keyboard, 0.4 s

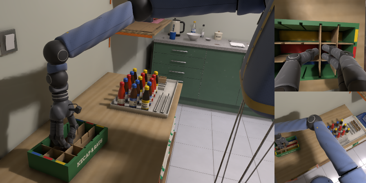R -240 589 823, 14 98 -15, -42 -8 -91, 9, tips 0 -16 176, 15 15 178, -15 16 178. Base. Camera 663, 3 39 92, 100 -7 0

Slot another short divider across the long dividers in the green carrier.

> d19 r31 w18 i1 j1 middle 0 -1 0
